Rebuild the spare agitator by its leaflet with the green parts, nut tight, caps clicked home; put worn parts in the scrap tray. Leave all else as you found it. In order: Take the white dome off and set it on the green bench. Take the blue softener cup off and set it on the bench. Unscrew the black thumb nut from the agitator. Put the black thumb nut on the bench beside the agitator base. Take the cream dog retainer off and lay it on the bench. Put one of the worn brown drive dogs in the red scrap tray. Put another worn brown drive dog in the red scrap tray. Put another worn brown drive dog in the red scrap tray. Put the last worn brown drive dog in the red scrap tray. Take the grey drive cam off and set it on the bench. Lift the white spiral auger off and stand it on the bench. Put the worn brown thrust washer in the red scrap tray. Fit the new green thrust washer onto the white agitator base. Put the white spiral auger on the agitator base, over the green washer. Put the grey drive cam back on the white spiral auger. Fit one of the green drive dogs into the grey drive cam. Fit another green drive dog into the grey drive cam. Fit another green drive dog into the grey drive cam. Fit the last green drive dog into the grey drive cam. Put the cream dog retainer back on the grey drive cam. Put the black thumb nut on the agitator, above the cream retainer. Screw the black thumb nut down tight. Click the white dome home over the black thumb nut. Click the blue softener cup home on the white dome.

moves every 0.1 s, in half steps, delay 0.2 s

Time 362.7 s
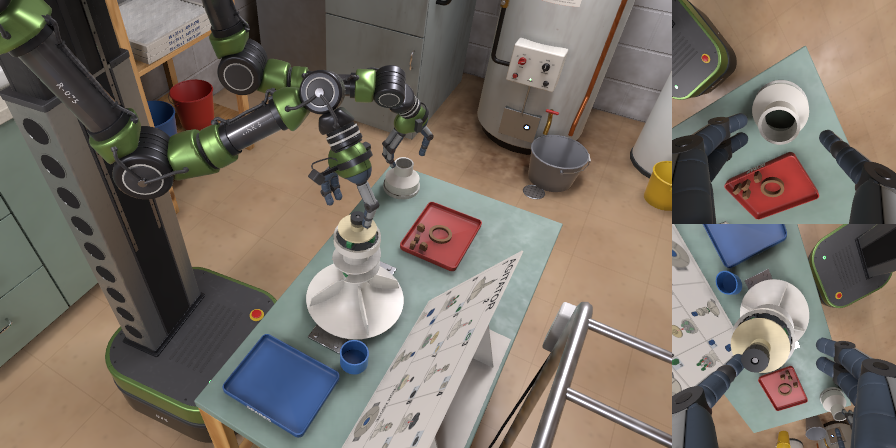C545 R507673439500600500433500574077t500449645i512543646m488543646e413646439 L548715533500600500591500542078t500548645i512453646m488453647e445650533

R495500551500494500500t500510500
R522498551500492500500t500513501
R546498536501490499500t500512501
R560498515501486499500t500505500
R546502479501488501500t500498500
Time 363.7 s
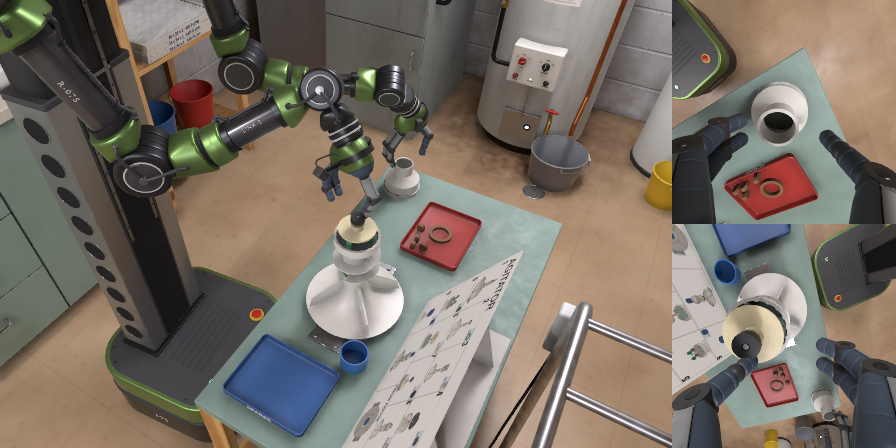C545 R509673443501600500426500567066t500460645i512543646m488543646e414646440 L548715534499600500591501542078t500548645i512453646m488453647e445650533

R448500526500496500500t500506500
R470500547500494500500t500508500
R502500552501494501500t500510500
R532498550500490500500t500509500
R555500528500490500500t500504500
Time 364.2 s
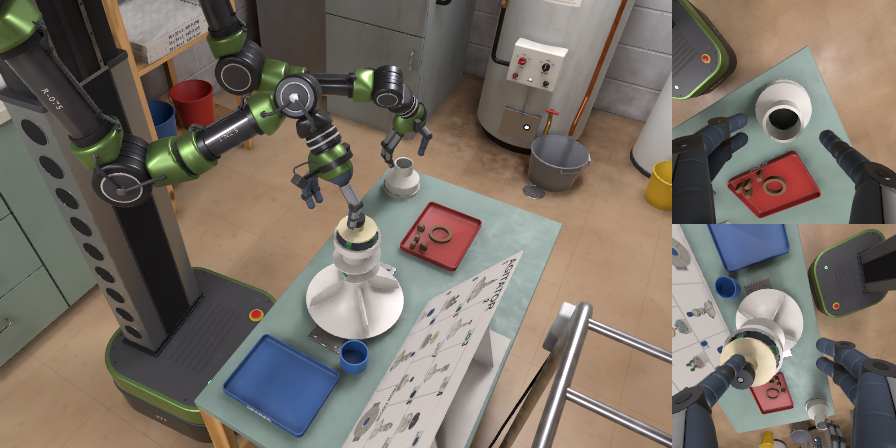C545 R499673438501600500425501566077t500448645i512543646m488543646e406649438 L547714533500600500591500542078t500548645i512453646m488453647e445650533

R559500500500490500500
R539502472t500497500
R513500455501494499500t500495500
R488498451501494499500t500495500
R472498455
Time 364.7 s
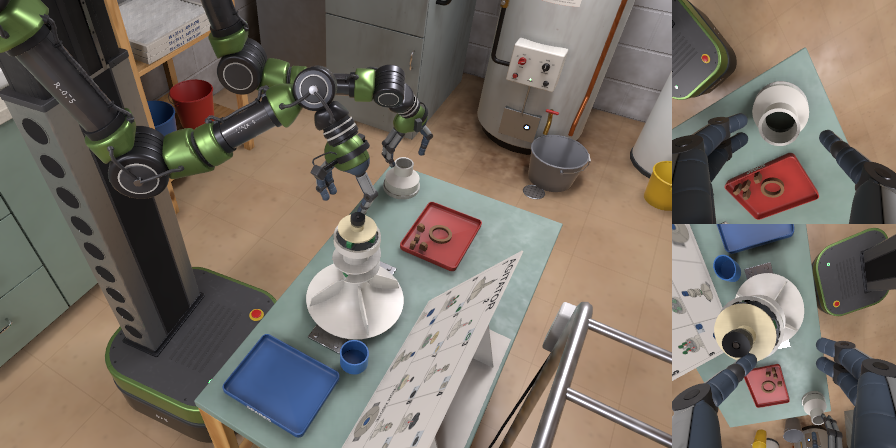C545 R507674444500600499421500562065t500461645i512543646m488543646e413647440 L548715534500600500591501542078t500548645i512453646m488453647e446650533

R458498460500496500500t500499500
R452500471
R461500481t500505500
Rt500506500
R490498498t500505500
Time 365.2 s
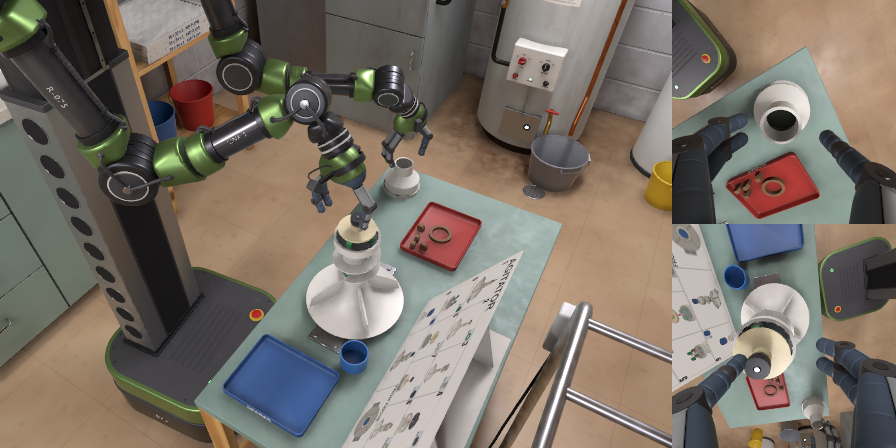C545 R504673436501600500419500559075t500451645i512543646m488543646e408648437 L547715533500600500591500542078t500548645i512453646m488453647e445650533

Rt500502500
Rt500500501
Rt500499500
R488498505500498500500t500499500
R475498514
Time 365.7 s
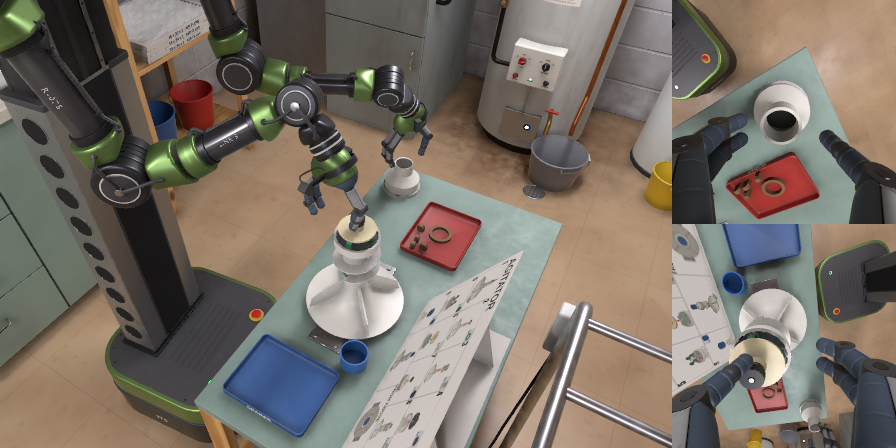C545 R501674435501600500419500559069t500457645i512543646m488543646e406649436 L547715533500600500591500542078t500548645i512453646m488453647e445650533

R472500528500496500500
R480500540500496500500
R498498545500494500500
R512498546
R528498539500494500500
